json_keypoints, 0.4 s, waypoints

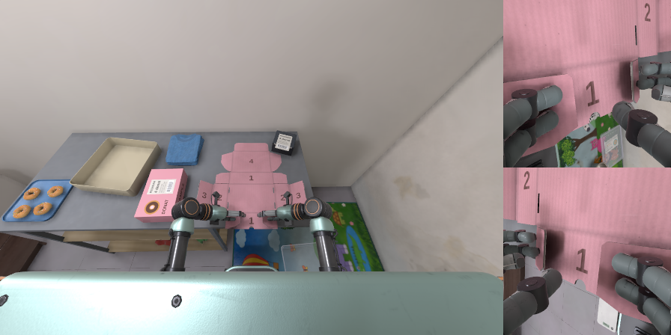R 364 -52 59, 16 68 -72, 15 -73 -66, 41, tips 0 -29 146, 12 28 147, -12 31 147. L 364 67 58, 16 -68 -72, -15 -74 66, 41, tips 0 29 145, 12 -28 147, -12 -31 148. Base. Head 0 55. Camera 121 14 761, 58 -1 -82, 0 -100 1
{"right": {"points": [345.3, -133.2, 145.5, 359.6, -29.3, 79.6, 368.7, -74.2, 39.2], "thumb": [0.0, -29.0, 145.7], "index": [11.5, 27.7, 146.6], "middle": [-11.5, 30.6, 147.3]}, "left": {"points": [343.8, 148.1, 144.1, 358.9, 44.3, 78.3, 368.2, 89.3, 37.9], "thumb": [0.0, 29.0, 145.3], "index": [11.5, -27.6, 146.8], "middle": [-11.5, -31.0, 147.6]}, "base": [0.0, 0.0, 0.000], "head": [0.000, 0.958]}

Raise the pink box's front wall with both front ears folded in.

{"right": {"points": [342.4, -130.9, 131.0, 358.4, -24.7, 69.1, 368.8, -68.9, 26.9], "thumb": [0.0, -29.3, 145.7], "middle": [-11.5, 30.6, 147.1]}, "left": {"points": [341.8, 145.4, 129.3, 357.6, 39.2, 67.3, 368.5, 83.9, 24.9], "thumb": [0.0, 29.2, 145.4], "index": [11.5, -28.1, 146.9], "middle": [-11.5, -31.0, 147.1]}, "base": [0.1, 0.3, 0.000]}
